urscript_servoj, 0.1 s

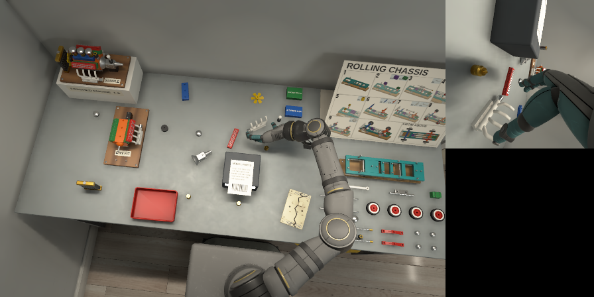R joints 56 83 74 72 -19 65 -146, 576 0 64, 57 41 -72, -55 83 4, 81, tips 13 -10 103, 18 88 105, 3 88 106. Torso joints 520. Base. Camera 139 89 1153, 31 3 -95, 11 -99 0
servoj([0.9797, 1.4498, 1.2946, 1.2531, -0.3383, 1.1341, -2.5420])
rq_move(0)
set_thumb([0.013, -0.010, 0.103])
set_index([0.018, 0.088, 0.105])
set_middle([0.003, 0.088, 0.106])
set_torso([0.520])
set_base([0.000, 0.000, 0.0000])

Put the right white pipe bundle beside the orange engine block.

servoj([0.9727, 1.4806, 1.2713, 1.2447, -0.3653, 1.0995, -2.5885])
set_thumb([0.013, -0.011, 0.104])
set_index([0.018, 0.089, 0.104])
set_middle([0.003, 0.087, 0.106])
set_base([0.000, 0.000, -0.0001])
